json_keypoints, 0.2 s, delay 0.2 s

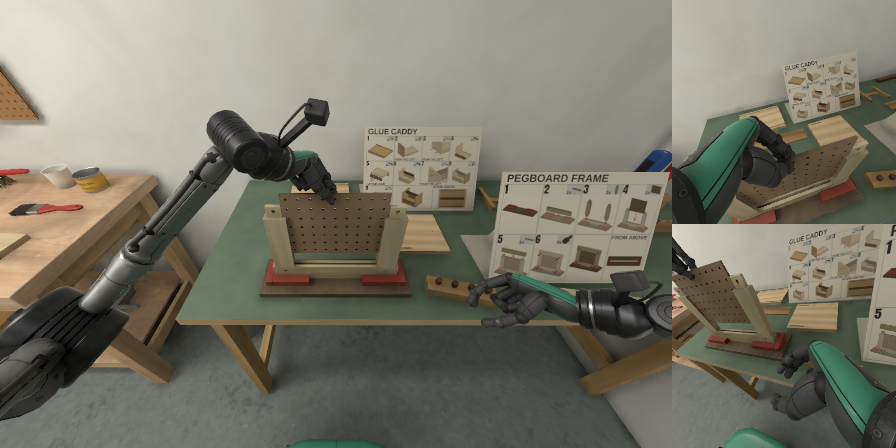R 333 -277 137, -12 75 -65, 99 7 -11, 30, tips 14 24 124, 23 69 126, 6 70 125, -10 40 66, -22 39 59. L 503 13 284, 4 -51 -86, -100 -2 -3, 0, tips 15 -37 124, 24 -50 125, 6 -50 125, -10 -43 56, -22 -42 51. Base. Head 0 39. Camera 103 0 557, 75 0 -66, 0 -100 0
{"right": {"points": [346.9, -366.8, 215.3, 307.8, -278.9, 139.4, 357.4, -275.6, 134.1], "thumb": [14.4, 24.3, 124.2], "index": [23.4, 69.0, 125.5], "middle": [6.3, 69.5, 125.1], "ring": [-9.8, 40.4, 66.1], "little": [-21.7, 39.0, 59.3]}, "left": {"points": [498.3, 74.2, 387.6, 493.0, 12.8, 284.1, 513.0, 13.2, 284.8], "thumb": [14.5, -36.6, 124.2], "index": [23.9, -49.7, 125.5], "middle": [5.9, -50.1, 125.2], "ring": [-10.2, -43.1, 56.0], "little": [-21.9, -41.9, 51.0]}, "base": [0.0, 0.0, 0.000], "head": [0.002, 0.680]}

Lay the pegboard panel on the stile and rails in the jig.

{"right": {"points": [346.8, -366.8, 215.4, 307.9, -278.8, 139.4, 357.0, -275.6, 134.2], "thumb": [14.8, 25.0, 124.1], "index": [23.6, 68.4, 125.4], "middle": [6.8, 68.7, 125.0], "ring": [-9.9, 40.3, 65.5], "little": [-21.5, 39.0, 59.3]}, "left": {"points": [497.8, 74.0, 338.2, 492.5, 12.6, 234.7, 512.5, 13.1, 235.4], "thumb": [20.9, -75.9, 101.9], "index": [16.8, -27.9, 113.6], "middle": [4.2, -30.4, 111.6], "ring": [-10.6, -42.6, 55.8], "little": [-21.5, -41.9, 50.9]}, "base": [0.0, 0.2, 0.000], "head": [0.003, 0.680]}
